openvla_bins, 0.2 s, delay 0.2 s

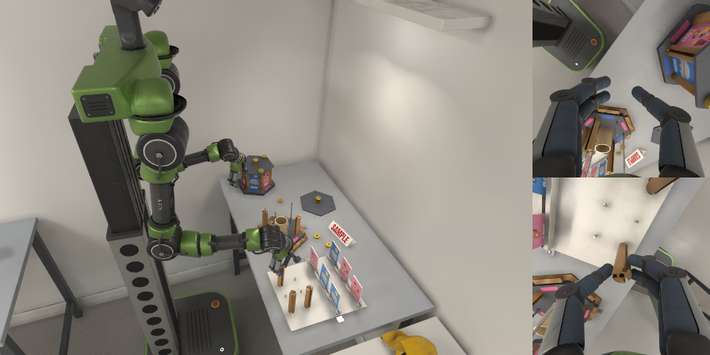R 60 348 1302, 0 80 60, -66 45 -60, 19, tips 0 -19 145, 12 17 147, -12 17 146. L -132 23 1641, -1 80 60, 58 -49 65, 29, tips 0 24 145, 12 -23 147, -12 -23 147. Base. Camera 2020, 1 -80 -60

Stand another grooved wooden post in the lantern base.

128 128 128 128 128 128 0 128 128 128 128 127 128 128 128 128 128 128 128 128 128 128 59 128 128 128 128 128 128 128 128 128 128 128 128
